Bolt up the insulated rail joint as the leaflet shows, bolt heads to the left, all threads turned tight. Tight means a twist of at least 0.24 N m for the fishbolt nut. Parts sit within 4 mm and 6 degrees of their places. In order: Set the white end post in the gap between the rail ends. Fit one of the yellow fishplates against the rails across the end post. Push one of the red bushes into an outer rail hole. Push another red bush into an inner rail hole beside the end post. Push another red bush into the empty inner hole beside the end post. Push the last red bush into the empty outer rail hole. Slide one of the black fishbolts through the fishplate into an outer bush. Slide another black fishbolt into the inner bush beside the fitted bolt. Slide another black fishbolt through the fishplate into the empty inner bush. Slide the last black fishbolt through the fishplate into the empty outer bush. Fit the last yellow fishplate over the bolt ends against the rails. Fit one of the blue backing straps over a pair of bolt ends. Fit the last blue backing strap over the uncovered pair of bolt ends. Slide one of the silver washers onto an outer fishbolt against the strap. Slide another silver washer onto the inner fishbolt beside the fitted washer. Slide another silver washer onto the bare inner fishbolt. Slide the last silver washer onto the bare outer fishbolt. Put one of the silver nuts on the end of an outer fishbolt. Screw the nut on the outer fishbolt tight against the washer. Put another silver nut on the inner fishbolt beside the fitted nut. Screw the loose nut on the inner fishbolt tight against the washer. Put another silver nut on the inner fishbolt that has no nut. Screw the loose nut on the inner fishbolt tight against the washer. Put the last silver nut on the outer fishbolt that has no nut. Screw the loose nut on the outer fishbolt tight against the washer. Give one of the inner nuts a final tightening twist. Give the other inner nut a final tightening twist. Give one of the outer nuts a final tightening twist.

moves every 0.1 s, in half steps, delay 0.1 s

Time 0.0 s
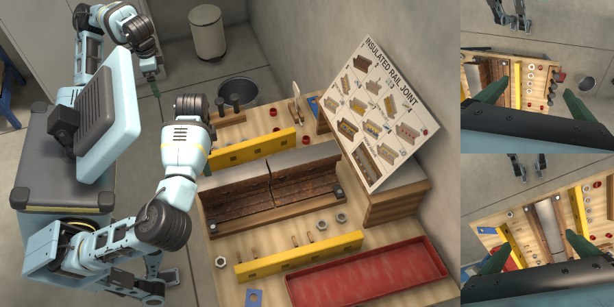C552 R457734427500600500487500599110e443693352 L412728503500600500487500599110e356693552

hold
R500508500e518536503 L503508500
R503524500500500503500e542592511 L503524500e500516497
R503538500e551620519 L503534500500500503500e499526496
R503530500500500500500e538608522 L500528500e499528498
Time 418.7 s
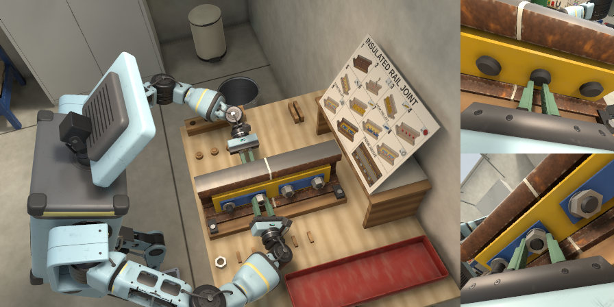C552 R492803430477500597582553520035e455768330 L484804459522542412403500476016e402768539

R497498500474500613500e512472508
R497498500476500606507
R499498498484500567500
R499500498496500520513
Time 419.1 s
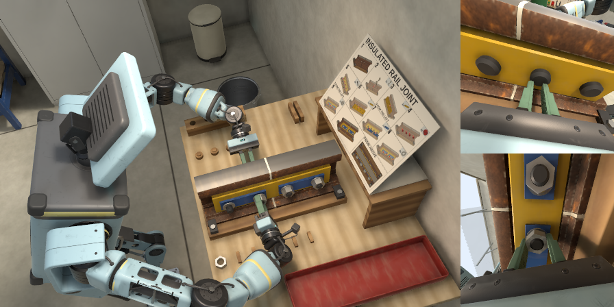C552 R491803430477500597518598504035e457763331 L484805459522542412403500476016e402768539

R499500498510500462500
R499502498521500415500e492518494
R502504499525500395500
R502504499526500393500
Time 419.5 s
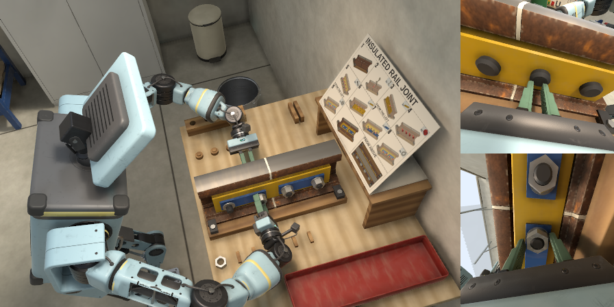C552 R491803430476500597539592509048e456764331 L484804459522542412403500476016e402768539

R502504499527502394500e491526492
R502500499528500393500
R502500499527500391500
R503502497527502391500e490524498
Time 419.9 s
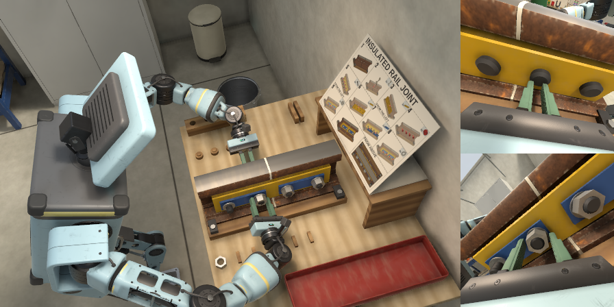C552 R491804431476500597592532522048e454770329 L484804459522542412403500476016e402768539

R503502497526500393500
R503500500524500400481
R502502499517500437500
R499502498505500485500
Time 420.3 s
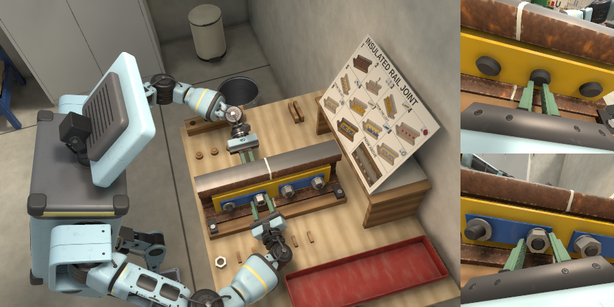C552 R492804431477501597586452521040e452775329 L484804459522542412403500476016e402768539

R496502498489500542500e506484498
R493502498479500588500
R493500498474500607492
R493500498474498610500e511474504
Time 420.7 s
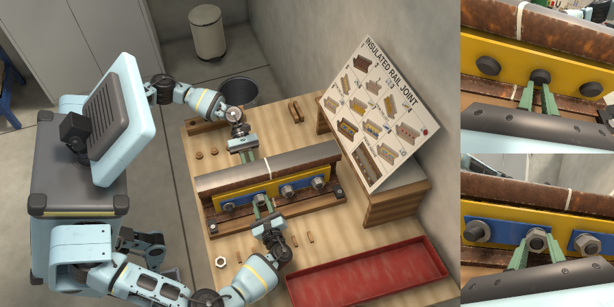C552 R492804431477501597594473522036e452773329 L484804459522542412403500476016e402768539

R494498500476500612500
R496498498474500613500
R496498498474500613500e512472505
R497496500474500610500
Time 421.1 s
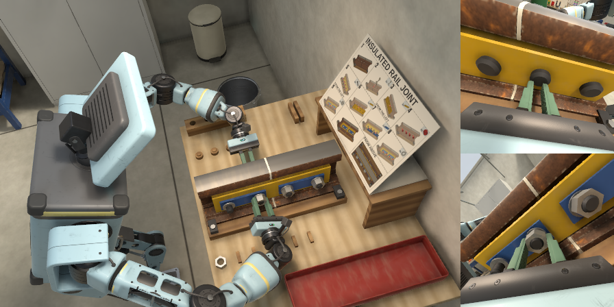C552 R491804431476500597582554520036e454768330 L484804459522542412403500476016e402768539

R500496500473500609500
R500498500475500602500
R500498500484500564500
hold
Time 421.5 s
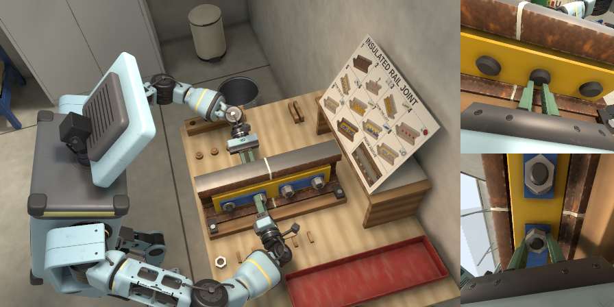C552 R491803431476500597517598504035e457763331 L484804459522542412403500476016e402768539

hold
hold
R500500500501502502513e503494503
R500500500503502495500e501496502
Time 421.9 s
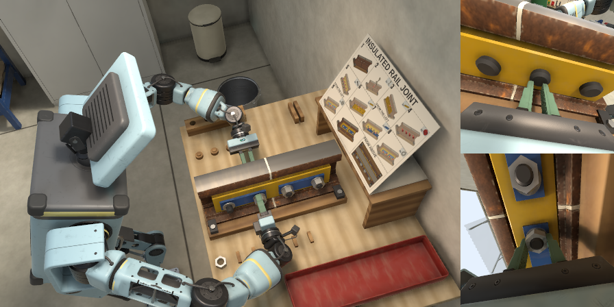C552 R491803431476500597508600502035e457763331 L484804459522542412403500476016e402768539

R502500499511500455500
R500504497520500413500
R500504497525502395500
R502502499527502394500e491524492
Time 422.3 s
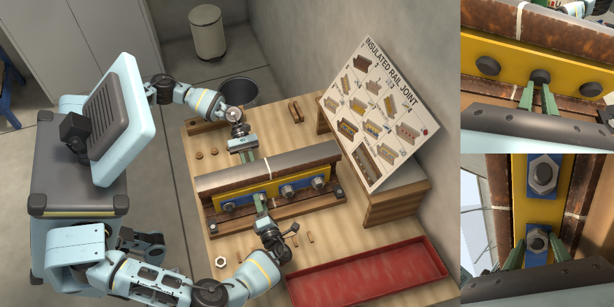C552 R491803431476500597539592509048e456764331 L484804459522542412403500476016e402768539

R503502497526500393500
R503502497526500393500
R503504497527500391500e489524496
R502502499527500391500
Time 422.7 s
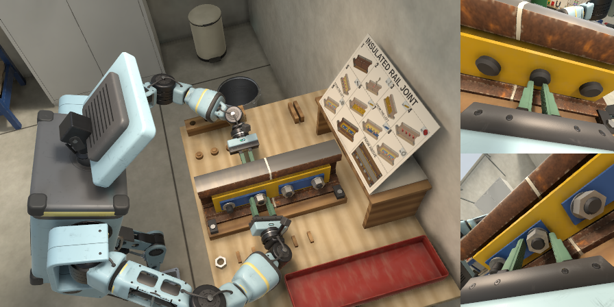C552 R491804431476500597592532522048e454770329 L484804459522542412403500476016e402768539

R503500500528500393500
R503502500525502401481e490522501
R502500499514502437500
R502498499504500483500
